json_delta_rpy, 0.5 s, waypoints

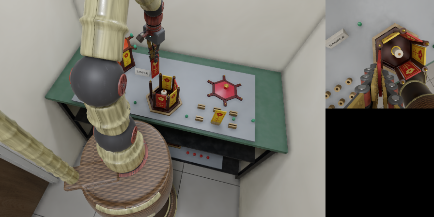R 494 -196 310, -1 -1 -100, -82 -58 1, 4. Base. Camera -259 -82 1039, 52 -11 -84, -19 -98 2

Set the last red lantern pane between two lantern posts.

{"arm": {"position": {"x": -1.8, "y": -1.1, "z": -83.6}, "rotation": {"roll": 0.1, "pitch": -0.1, "yaw": -0.1}, "grip": 0.00}}
